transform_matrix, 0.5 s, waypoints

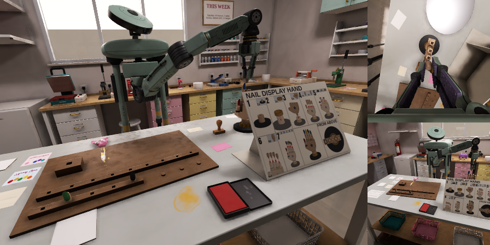R 553 478 294, 0 0 -100, 93 38 0, 15. Base. Camera 1282 -126 378, -89 31 -34, 34 94 -6
matrix: -0.378 0.926 0.000 0.553 0.926 0.378 0.000 0.478 0.000 0.000 -1.000 0.294; gripper: 0.015
base: 0.000 0.000 0.000

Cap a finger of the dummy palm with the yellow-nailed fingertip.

matrix: -0.378 0.926 0.000 0.553 0.926 0.378 0.000 0.478 0.000 0.000 -1.000 0.278; gripper: 0.000
